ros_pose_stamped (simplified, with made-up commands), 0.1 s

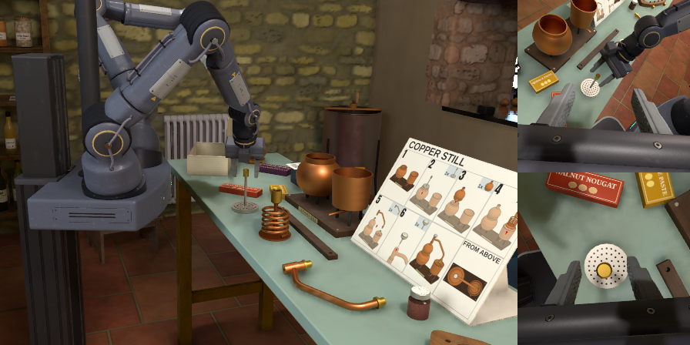R 398 79 117, 4 44 -90, 100 -9 0, 54. L 299 256 410, 46 -63 -62, -64 -72 27, 66. Base. Camera 380 -1440 546, 4 96 -27, 100 -3 3
right_pose: {position: {x: 0.3977, y: 0.0786, z: 0.1173}, orientation: {x: -0.720, y: -0.656, z: -0.166, w: 0.153}}
right_gripper: {position: 0.0535}
left_pose: {position: {x: 0.2990, y: 0.2562, z: 0.4105}, orientation: {x: 0.860, y: -0.263, z: 0.349, w: 0.262}}
left_gripper: {position: 0.0663}
base: {forward: 0.0000, left: 0.0000, turn_left: 0.000}

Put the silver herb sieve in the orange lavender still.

right_pose: {position: {x: 0.3978, y: 0.0792, z: 0.1145}, orientation: {x: -0.720, y: -0.656, z: -0.165, w: 0.153}}
right_gripper: {position: 0.0135}
left_pose: {position: {x: 0.3273, y: 0.3011, z: 0.3885}, orientation: {x: 0.892, y: -0.226, z: 0.319, w: 0.228}}
